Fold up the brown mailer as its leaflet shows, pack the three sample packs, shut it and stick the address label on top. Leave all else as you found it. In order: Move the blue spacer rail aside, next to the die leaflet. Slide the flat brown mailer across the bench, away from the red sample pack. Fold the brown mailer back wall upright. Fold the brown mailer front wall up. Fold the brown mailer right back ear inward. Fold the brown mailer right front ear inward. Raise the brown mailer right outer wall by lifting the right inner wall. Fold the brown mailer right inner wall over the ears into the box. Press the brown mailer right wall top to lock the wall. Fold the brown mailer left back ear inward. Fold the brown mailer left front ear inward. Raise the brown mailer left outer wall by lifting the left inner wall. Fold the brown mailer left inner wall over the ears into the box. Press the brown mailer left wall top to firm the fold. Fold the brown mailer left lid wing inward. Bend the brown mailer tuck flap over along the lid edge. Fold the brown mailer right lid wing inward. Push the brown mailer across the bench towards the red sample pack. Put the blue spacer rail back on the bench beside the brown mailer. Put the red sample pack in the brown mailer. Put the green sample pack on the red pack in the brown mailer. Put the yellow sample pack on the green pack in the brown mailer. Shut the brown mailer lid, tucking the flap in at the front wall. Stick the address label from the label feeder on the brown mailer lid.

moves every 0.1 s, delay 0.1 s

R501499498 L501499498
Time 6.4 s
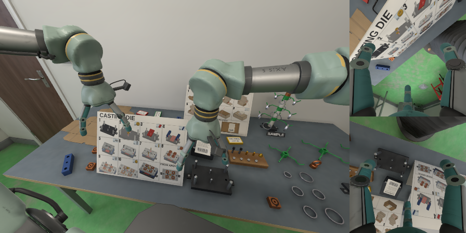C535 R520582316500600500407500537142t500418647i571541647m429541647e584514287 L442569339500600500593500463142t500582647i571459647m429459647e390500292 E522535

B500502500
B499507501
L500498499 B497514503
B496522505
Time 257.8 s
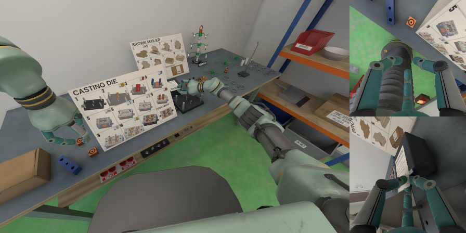C547 R509619420424541550520588458000t500490646i506502645m495504646e576586324 L424584305500600500486500599028t500522646i519489647m481489647e366529266 E492548

R511491486m515491489
R512488484t500513493
R511485484
R512481483
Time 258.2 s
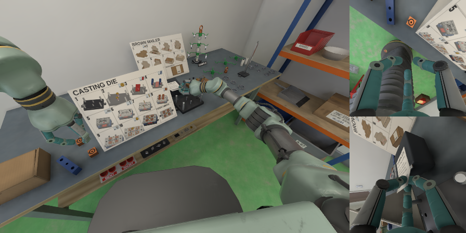C547 R511617417424541550520588458000t500491646i505502645m495503646e583586322 L424584305500600500486500599028t500522646i519489647m481489647e366529266 E492548

R513477482
R516473479
R516470476
R517466472e535479488
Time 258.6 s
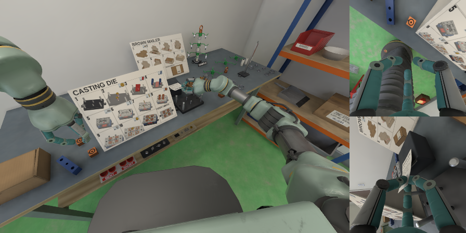C547 R516611411424541550520588457000t500491646i505502645m495503646e593583318 L424584305500600500486500599028t500522646i519489647m481489647e366529266 E492548

R517460468
R518456463
R518454460500498501500
R517460457502493502500
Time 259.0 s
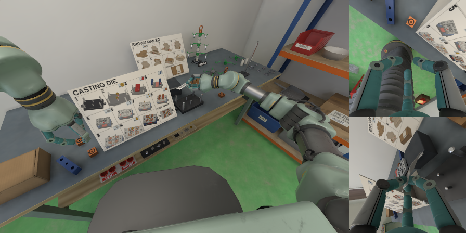C547 R521599402424541550520588458000t500491646i505502645m495503646e606575313 L424584306500600500486500599028t500522646i519489647m481489647e366529266 E492548

R516471454506484504500
R514482451509476506500
R513486450511472508500
R510488458510475508500
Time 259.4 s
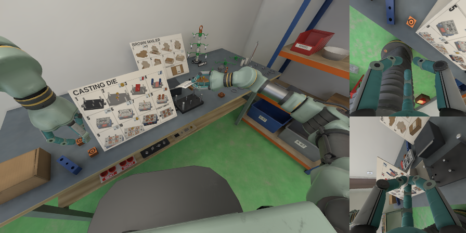C547 R527588387416536541522591465000t500491646i505502645m495503646e617572305 L424584306500600500486500599028t500522646i519489647m481489647e366529267 E492548

R506491473507484506500
hold
hold
hold
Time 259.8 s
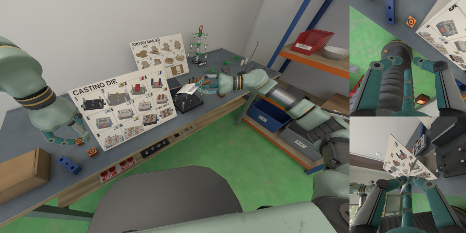C547 R529585376407527525522595478000t500491646i505502645m495503646e619576300 L424584306500600500486500599028t500522646i519489647m481489647e366529266 E492548

hold
hold
B498503499
B494509498
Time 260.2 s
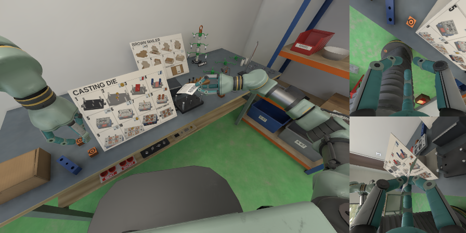C547 R529585375407527524522595478000t500491646i505502645m495503646e619577300 L424584306500600500486500599028t500522646i519489647m481489647e366529266 E492548

B489516496
B484523494
B480529492
B477535490
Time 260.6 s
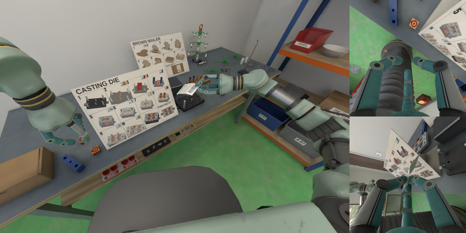C548 R528585375407527524521595478000t500491646i505502645m495503646e619576299 L424584305500600500486500599028t500522646i519489647m481489647e365529265 E492548

B473540489
B470545488
B467550487
B465554485
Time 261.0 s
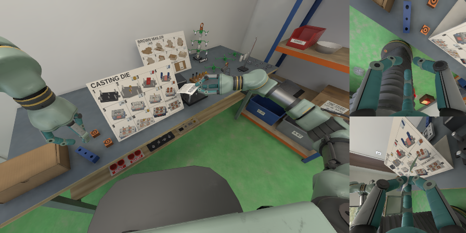C547 R529585375407527524522595478000t500491646i505502645m495503646e619577300 L424584305500600500486500599028t500522646i519489647m481489647e365529266 E492548

B463556484
B461558484
B460560484
B459562483
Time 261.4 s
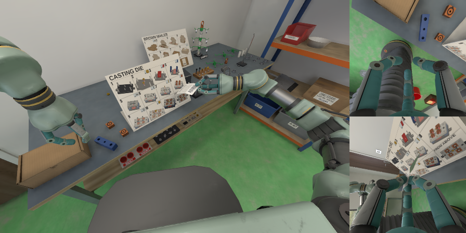C547 R529585375407527524522595478000t500491646i505502645m495503646e619577300 L424584306500600500486500599028t500522646i519489647m481489647e366529266 E492548

B459562483
B459561484
B461559484
B462557484
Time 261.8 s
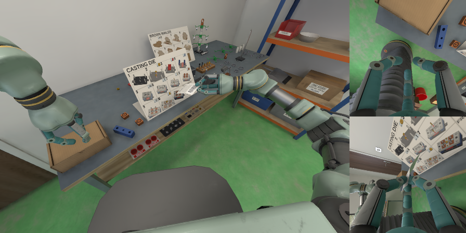C547 R529585376407527524522595478000t500491646i505502645m495503646e620577301 L424584306500600500486500599028t500522646i519489647m481489647e366529267 E492548

B464554485
B466551486
B469547487
B472542489
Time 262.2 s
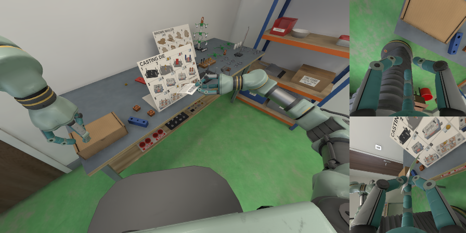C547 R529585376407527524522595478000t500491646i505502645m495503646e620577301 L424584306500600500486500599028t500522646i519489647m481489647e366529267 E492548

B475537491
B479531492
B483525493
B488518494
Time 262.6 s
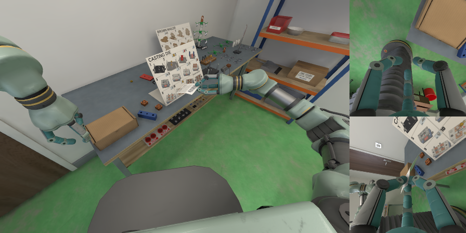C547 R529585376407527525522595478000t500491646i505502645m495503646e620577301 L424584306500600500486500599028t500522646i519489647m481489647e367529267 E492548

B492511496
B497505499
hold
hold
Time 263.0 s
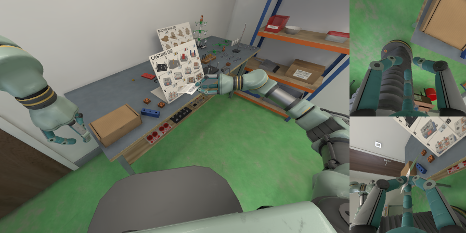C547 R529585376407527525522595478000t500491646i505502645m495503646e620577301 L425584306500600500486500599028t500522646i519489647m481489647e367529268 E492548

hold
hold
hold
hold
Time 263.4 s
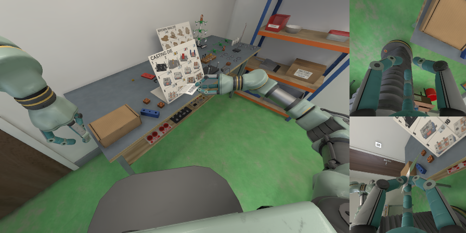C547 R529585375407527524522595478000t500491646i505502645m495503646e619577300 L424584306500600500486500599028t500522646i519489647m481489647e366529266 E492548

hold
hold
R476501489 L488503519504491502500
R452502479499501501500 L475508539509482504500
